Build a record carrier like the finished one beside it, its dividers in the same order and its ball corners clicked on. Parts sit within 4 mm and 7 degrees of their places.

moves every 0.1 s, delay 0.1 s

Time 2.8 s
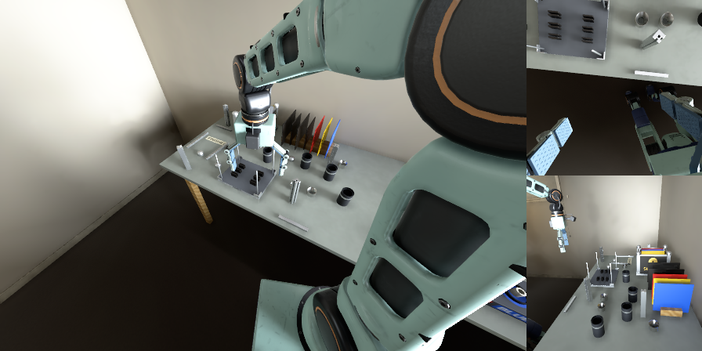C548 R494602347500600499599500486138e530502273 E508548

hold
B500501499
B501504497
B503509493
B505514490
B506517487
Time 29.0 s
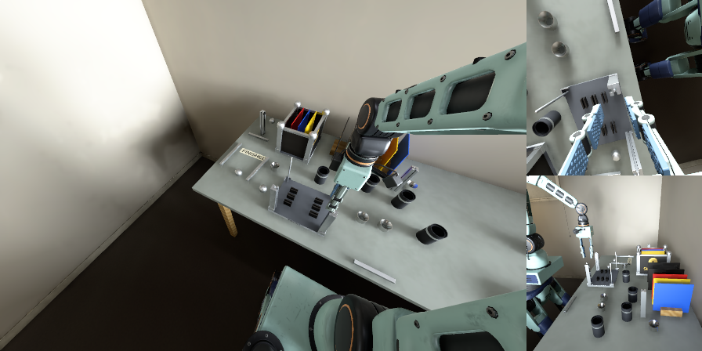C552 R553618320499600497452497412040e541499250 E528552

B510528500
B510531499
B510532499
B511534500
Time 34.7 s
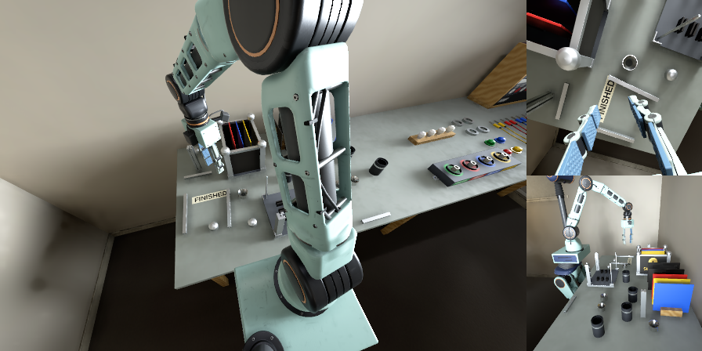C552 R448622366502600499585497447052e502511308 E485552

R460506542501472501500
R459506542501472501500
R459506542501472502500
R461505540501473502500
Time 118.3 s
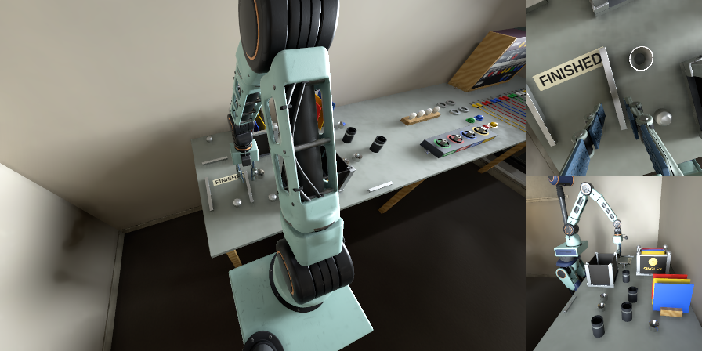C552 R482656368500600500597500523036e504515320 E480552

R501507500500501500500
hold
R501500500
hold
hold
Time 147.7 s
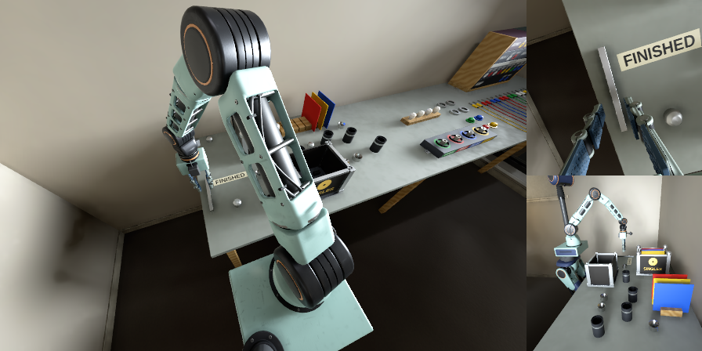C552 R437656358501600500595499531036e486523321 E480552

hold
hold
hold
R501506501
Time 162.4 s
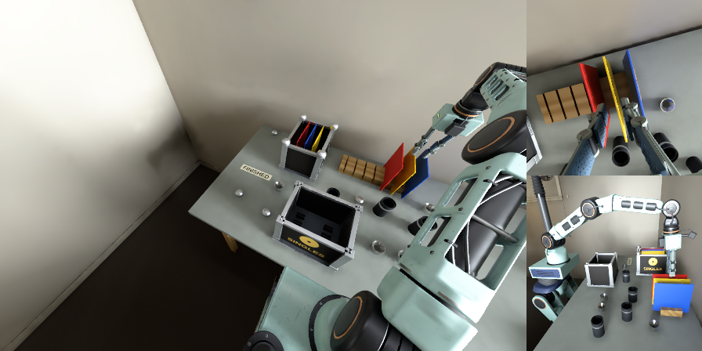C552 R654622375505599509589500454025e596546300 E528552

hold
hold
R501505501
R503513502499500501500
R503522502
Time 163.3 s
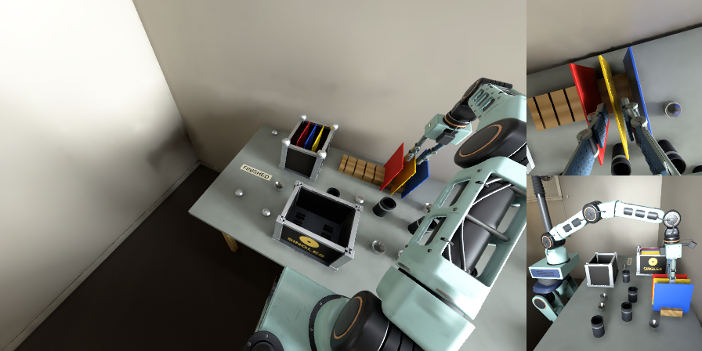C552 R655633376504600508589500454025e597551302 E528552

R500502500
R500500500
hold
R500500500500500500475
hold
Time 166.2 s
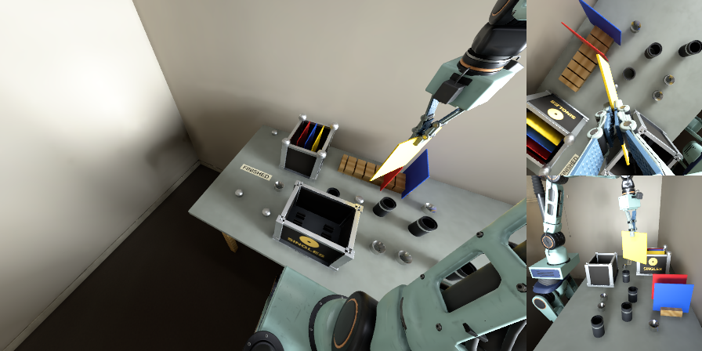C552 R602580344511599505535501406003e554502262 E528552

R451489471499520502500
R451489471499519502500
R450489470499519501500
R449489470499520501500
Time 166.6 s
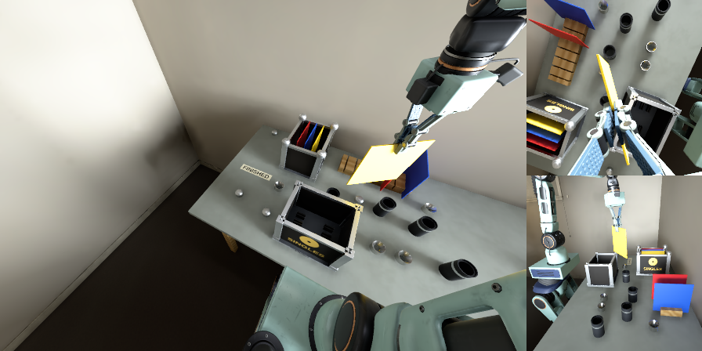C552 R580575331511599502506501400003e543499247 E528552

R449489470499520501500
R451489471499519501500
R451489471499519501500e492502470
R451493471499520501500e497502471
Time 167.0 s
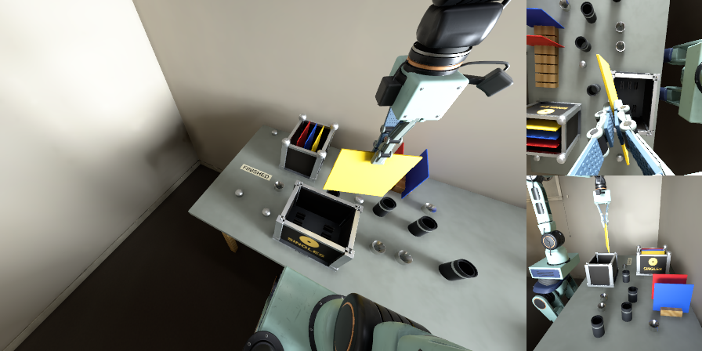C552 R559571318511599498476501403003e536499232 E528552

R453502472499519501500
R461516477499515502500
R473533485499510501500
R485538493499506501500
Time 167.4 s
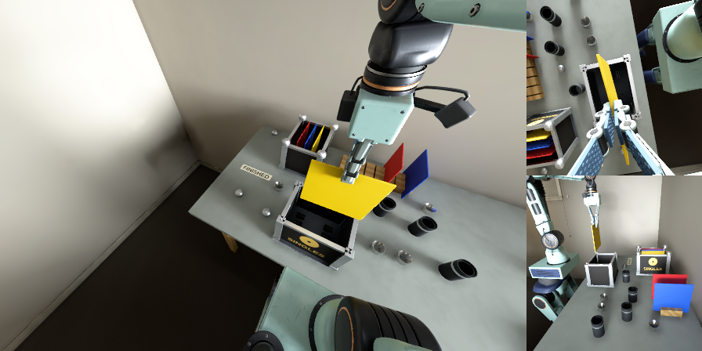C552 R542578308510599496455501411003e534501224 E528552

R494530498
R499517500
R500506500
hold
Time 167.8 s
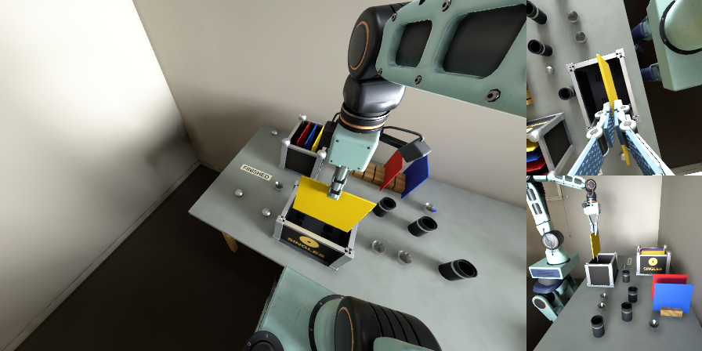C552 R541587308509599495453500412003e534501225 E528552

hold
hold
Re506500499
Re510500500
hold
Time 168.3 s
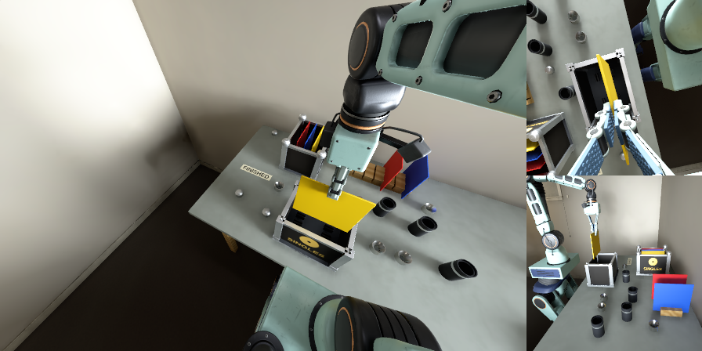C552 R541586308509599495453500412003e536501224 E528552

Re505499500
R500500500
hold
hold
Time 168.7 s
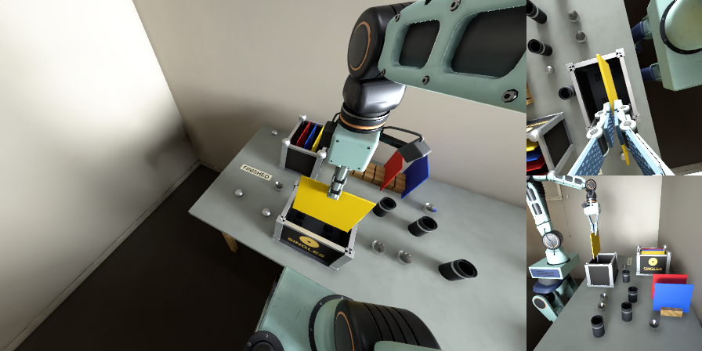C552 R541587308509599495453500412003e538500225 E528552

hold
B500499500
B500498500
B501497500
hold
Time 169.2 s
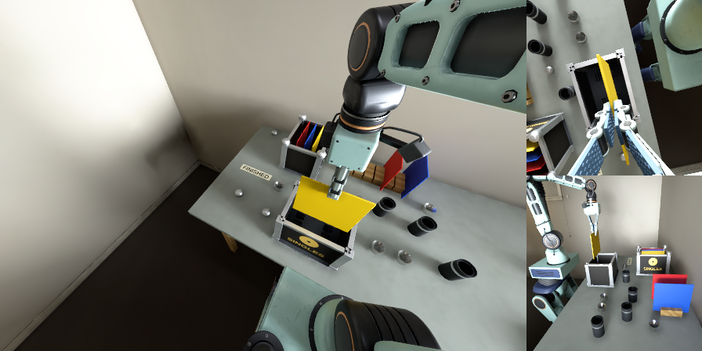C552 R541587308509599495453500412003e538500225 E528552

hold
hold
R499509500
R499521500
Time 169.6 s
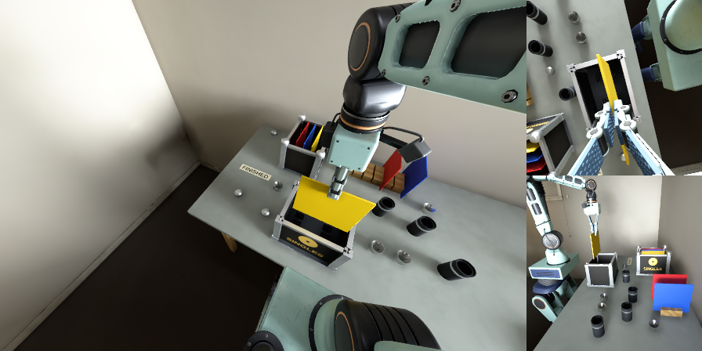C552 R541587308509599495453500412003e538500225 E528552

R500537500
R500550500
R500557500
R500555500
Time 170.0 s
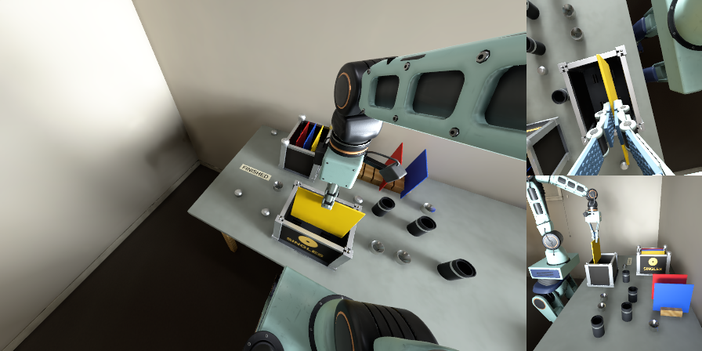C552 R541605308509599494453499412003e538499233 E528552

R500542499
R499526500
R500512500
R500503500
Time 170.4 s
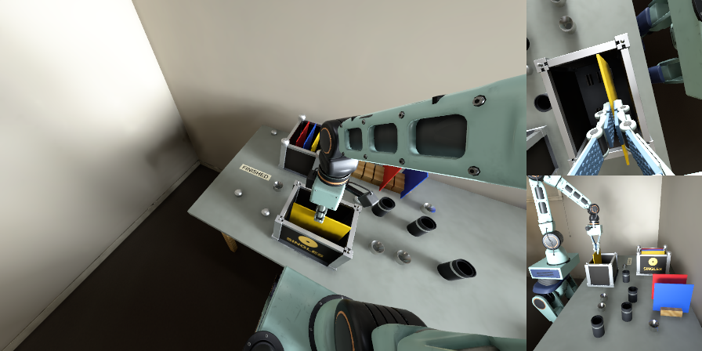C552 R540622307509599494453500412003e539499241 E528552

hold
hold
R500504501
R501508501
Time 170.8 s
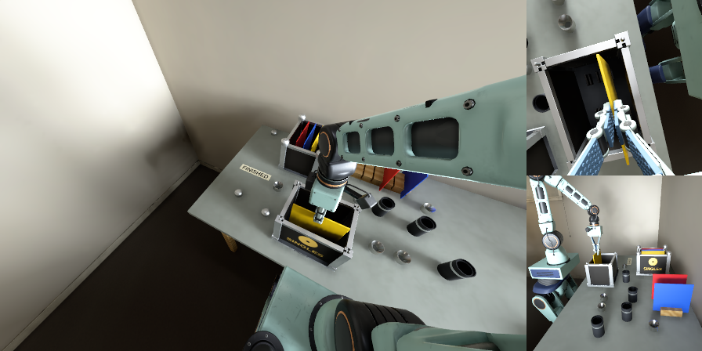C552 R540622308509599495453500412003e539499242 E528552

R501508501
R500507500
R500507499
R500506500
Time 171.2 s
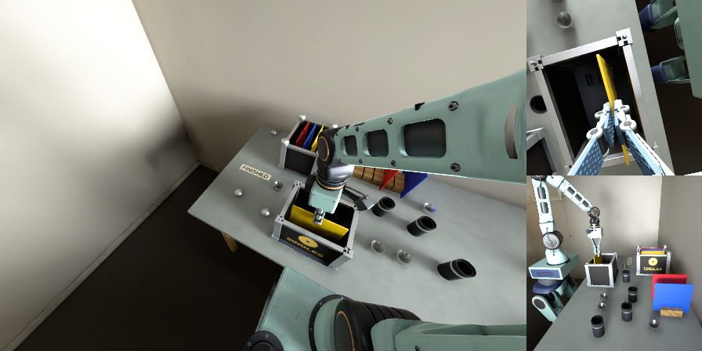C552 R541626308509599495453500412003e540499245 E528552

R500503501
R500501500500500501500
hold
hold
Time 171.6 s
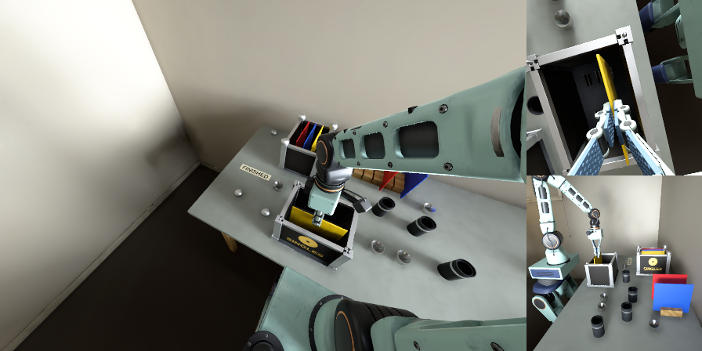C552 R541627308509599495453499412003e540499245 E528552

R500506500
R500511500
R500511500
R500508500
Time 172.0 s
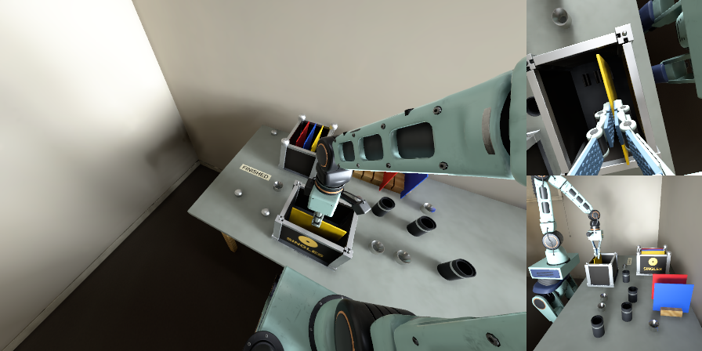C552 R541630308508599495453499412003e541499249 E528552

hold
R500501500
hold
hold
R500500500500500500510
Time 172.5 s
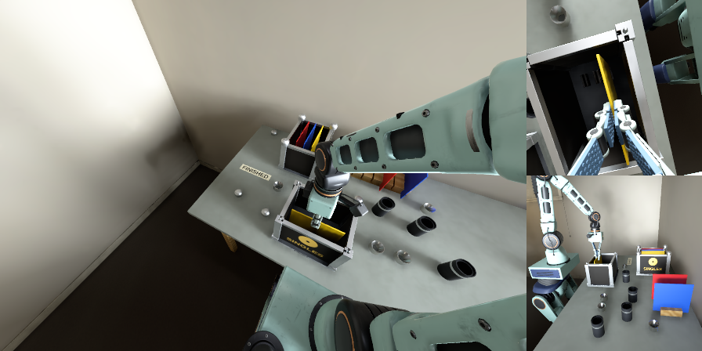C552 R541632308509599495453499412003e541499250 E528552

R500500500500500500508
hold
hold
R500496500
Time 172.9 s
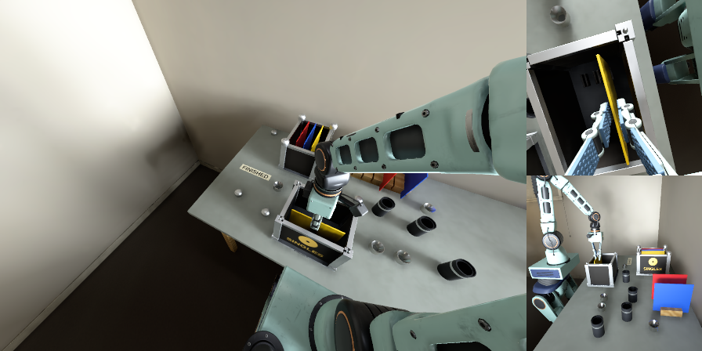C552 R541632308509599495453499412014e541499250 E528552

R500489500
R501475500
R502461501
R509458504500497500510
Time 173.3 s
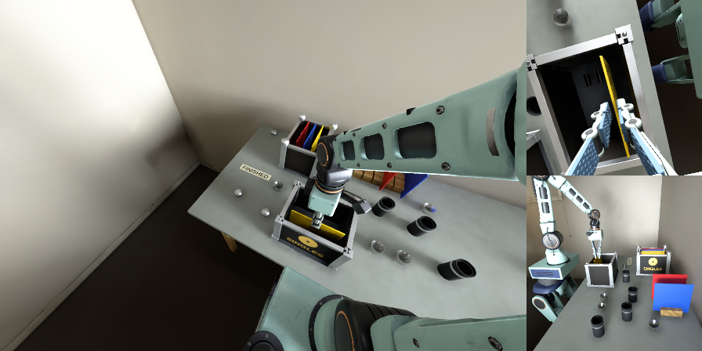C552 R541621308509600495453500412014e539499241 E528552

R521467510500492499500
R535481518499488499500
R546494523499484498500
R552503526499481498500
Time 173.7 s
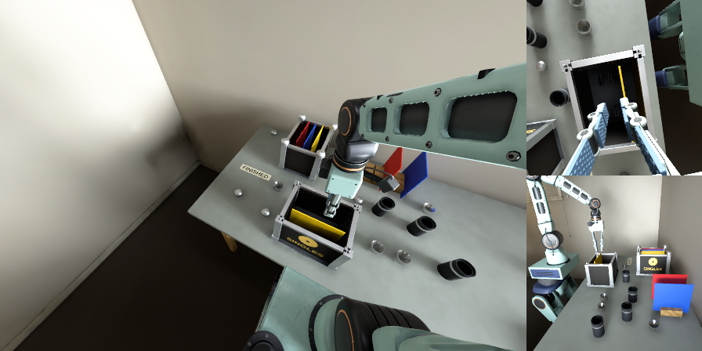C552 R552611314510599496466500406024e540499241 E528552

R552506526500481498500
R552506526500481498500
R553505527500480497500
R553505527500480497500
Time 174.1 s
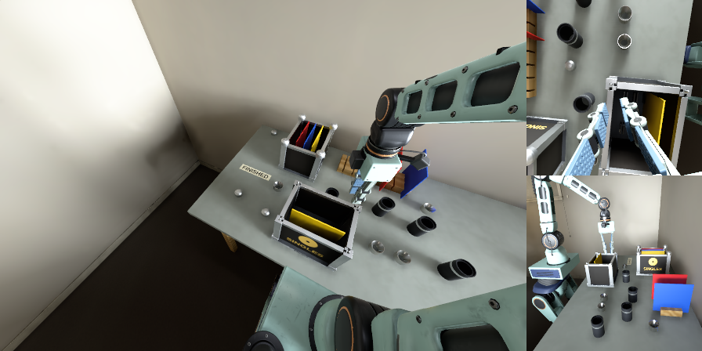C552 R575614325512599498494499400024e546500255 E528552

R553505527501481498500
R552505526501481498500
R553505527501481497500
R552505527501481497500
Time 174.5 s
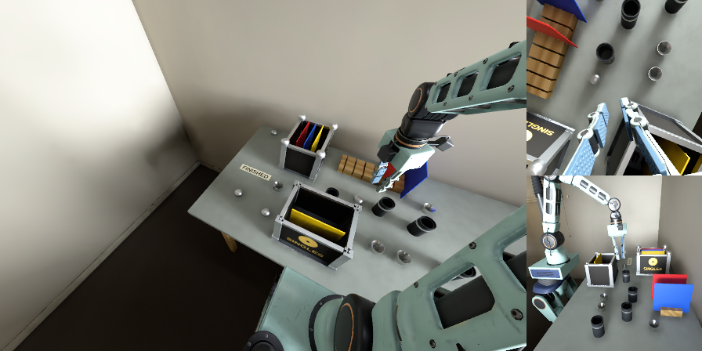C552 R600616338514599503526499404024e554504268 E528552

R552505527501480498500
R552505527502480498500
R553506527502480498500
R552505527502481498500
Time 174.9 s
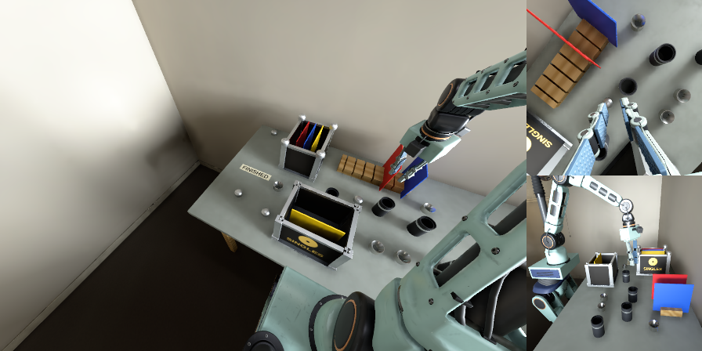C552 R620618348514599508551500414024e568511278 E528552

R552505527501481498500
R551505527501481498500
R551505527502481498500
R550505526502481498500
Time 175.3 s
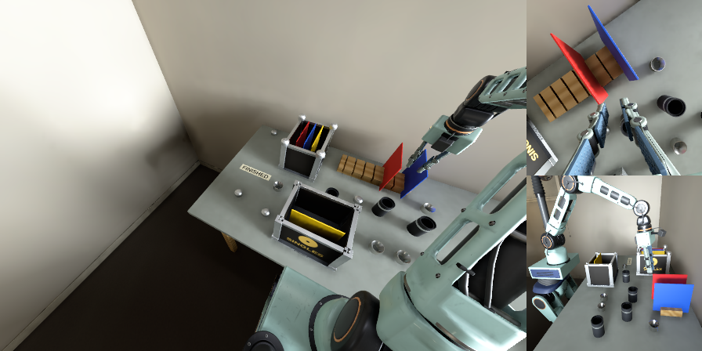C552 R643620359512598513573499432024e584523287 E528552

R546505524502483499500
R537504520502486499500
R525503514502491499500
R513501508501495499500
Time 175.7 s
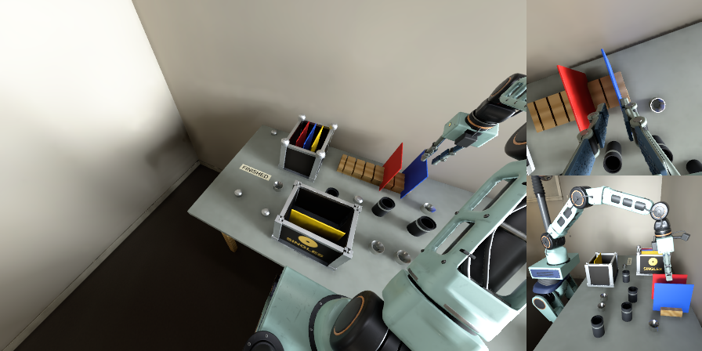C552 R661622368509598517587500451024e597539292 E528552

hold
hold
R500499500
hold
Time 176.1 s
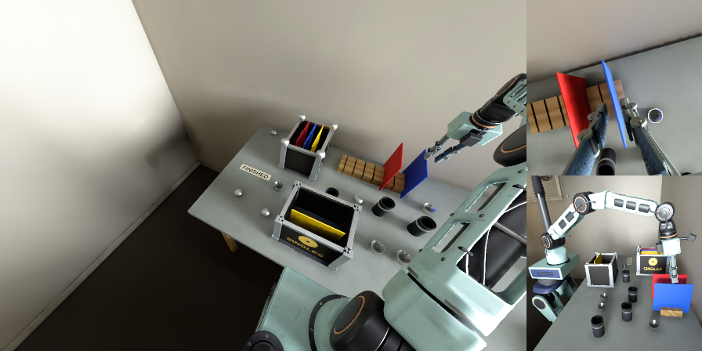C552 R664623370510598518588500453024e598541293 E528552

R500503501
R500508502
R500517502
R500524502
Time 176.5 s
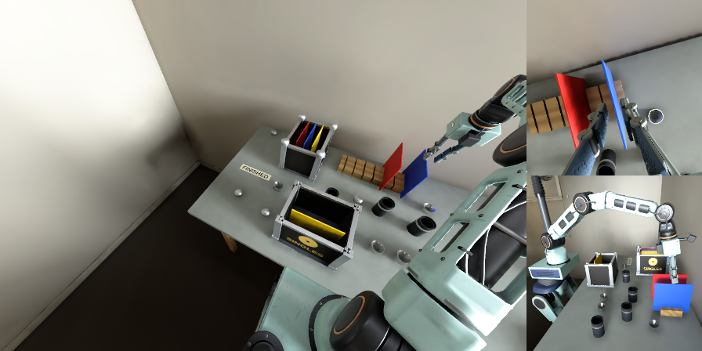C552 R664626370510598518588500453024e598542294 E528552

R500525501
R500518500500499500500
R500509500
hold
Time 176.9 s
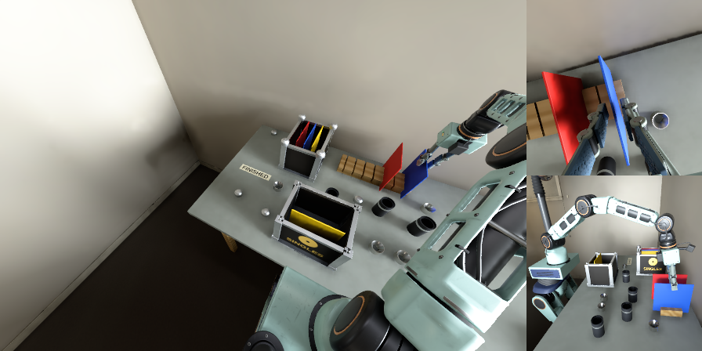C552 R664634370509598518589500454024e599544295 E528552

hold
hold
R500500499500500500476
hold
R500500500
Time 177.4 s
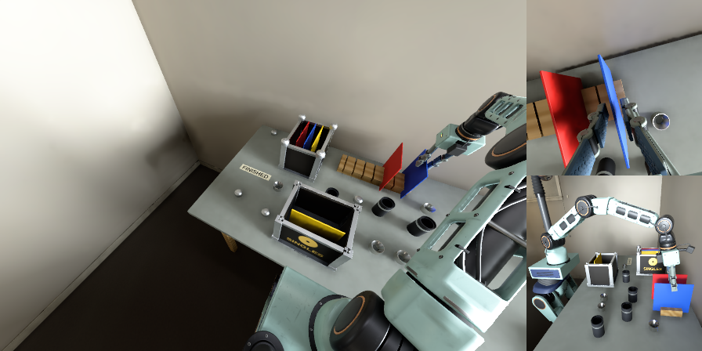C552 R664634370509598518589500454013e599544295 E528552

hold
hold
hold
R500499500
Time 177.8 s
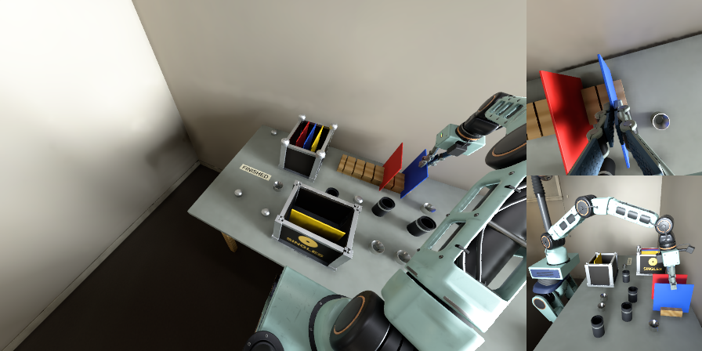C552 R664634370509598518589500454003e599544295 E528552

R500492500
R500481500
R499464500
R499451500
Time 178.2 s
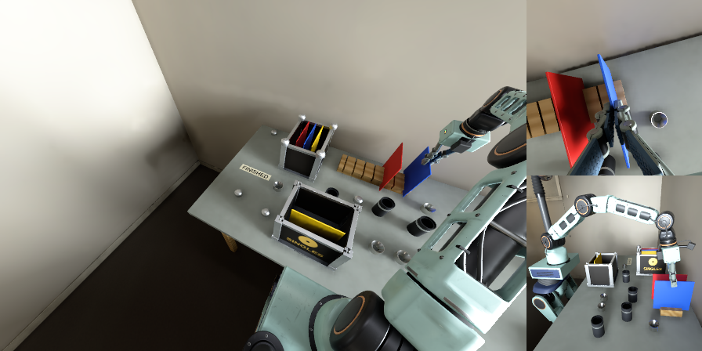C552 R663623370509598518589500454003e598542294 E528552

R499442500
R497442499500501500500
R488443498500504500500
R477447496500507500500
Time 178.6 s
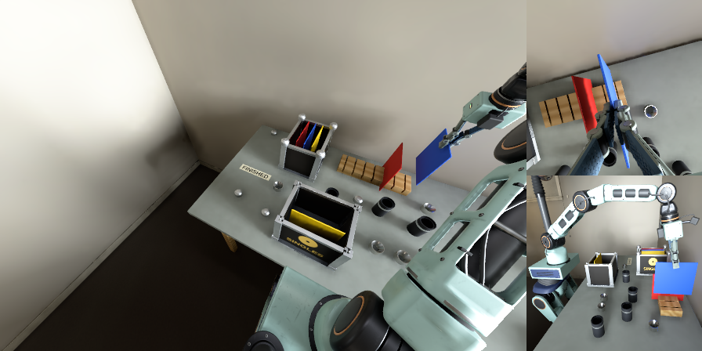C552 R661601370510598518587500451003e595537293 E528552

R462459493500512500500
R451472491500515501500
R445483490500517501500
R442489490500518501500
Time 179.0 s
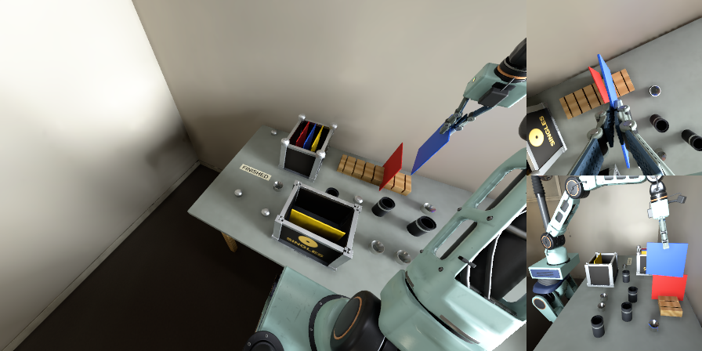C552 R639587366514598515573500431003e579520286 E528552

R441493489500518501500
R441493488500518501500
R441493487499519501500
R442492486499519501500
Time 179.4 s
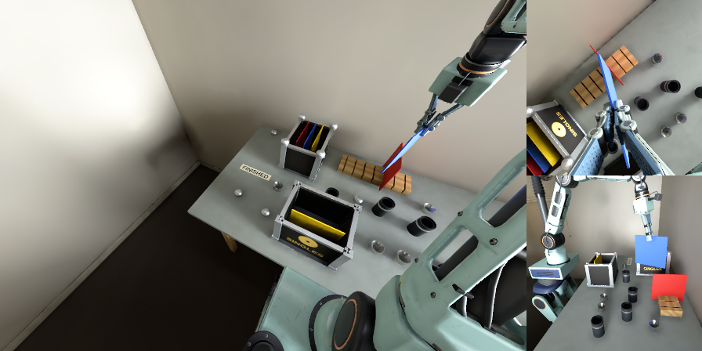C552 R616584362518598512554501416003e562508276 E528552

R444492483499519501500
R445491479500520501500
R445491476500521501500
R447491473500521501500
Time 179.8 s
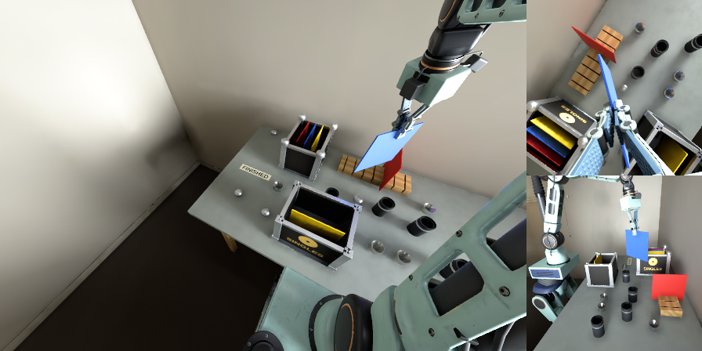C552 R592581353520598506527501404003e550502265 E528552

R450492470499521501500
R454492468499520501500
R462493472499517501500
R472494478500514501500
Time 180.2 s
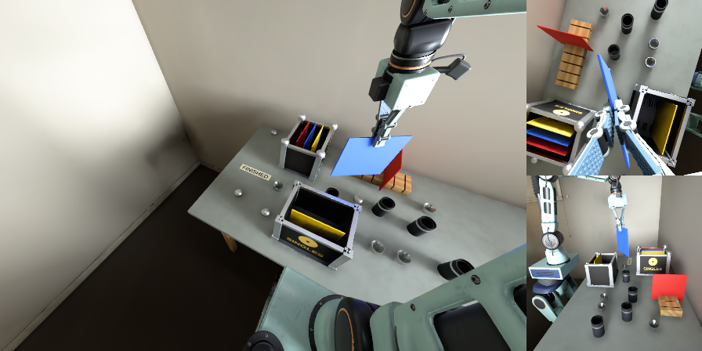C552 R571577339522598500495501400003e544499253 E528552

R482497485500509501500
R487498489499506501500
R482499484499509501500
R473501476500514501500
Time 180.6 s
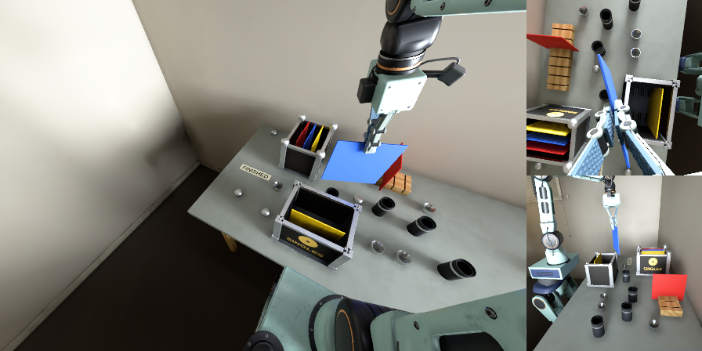C552 R564576333520598497484500401003e542499247 E528552

R465509468500517500500
R462520466499518500500
R468535471499516501500
R476547478500512501500
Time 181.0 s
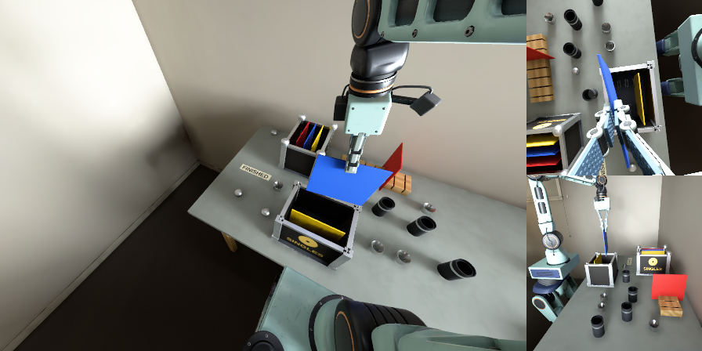C552 R548588319519598492458501409003e540499239 E528552

R485555486500508501500
R491557493500504501500
R496556498500502501500
R499552499
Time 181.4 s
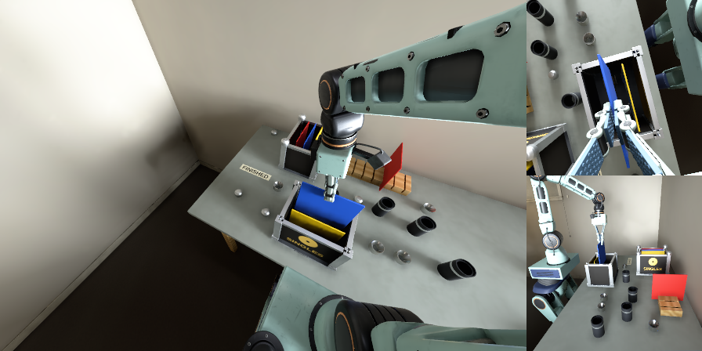C552 R545610316519598490453500412003e540499246 E528552

R500538500500500500500
R500524500
R500510500
hold
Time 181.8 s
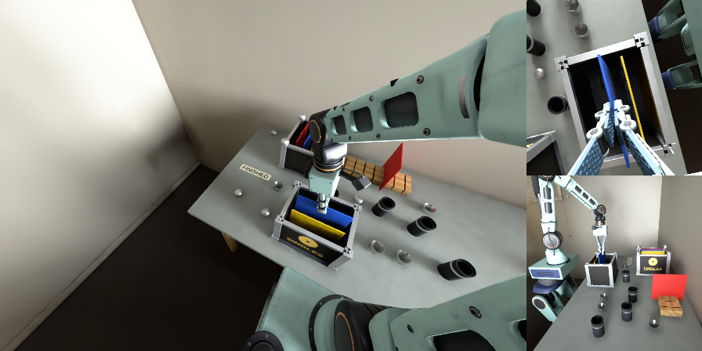C552 R545622315519598490453500412003e541499253 E528552

R500499500
hold
R500500500
R499503501499500500500
R499507502
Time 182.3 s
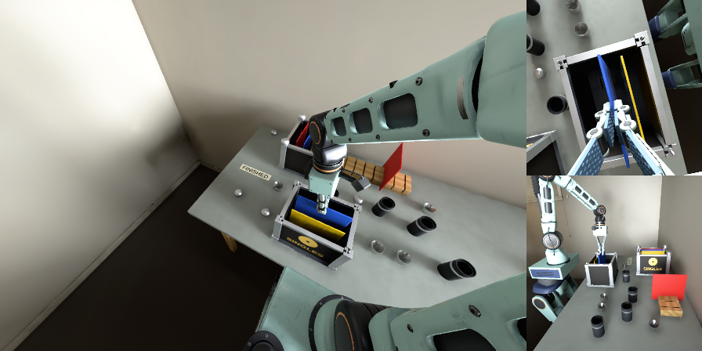C552 R545622315519598490453500412003e541500254 E528552

R499508502499500500500
R500507500
R500506500
R500506500
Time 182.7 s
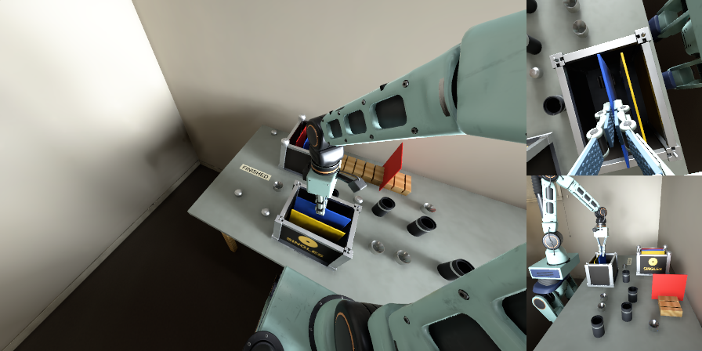C552 R544625316518598489453499412003e541500257 E528552

R500504500
hold
hold
R500506500
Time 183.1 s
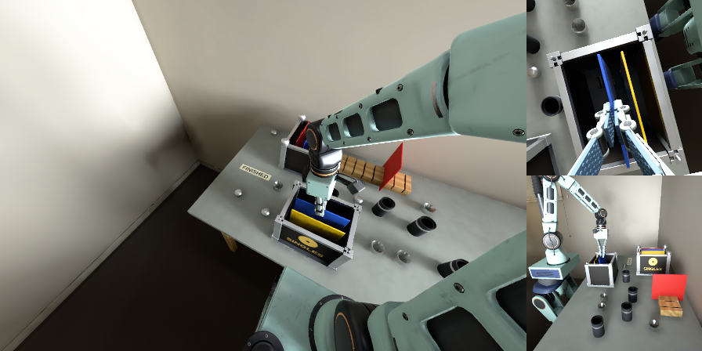C552 R544627316519598489453499412003e541500258 E528552

R500512500
R500512500
R500508500
hold
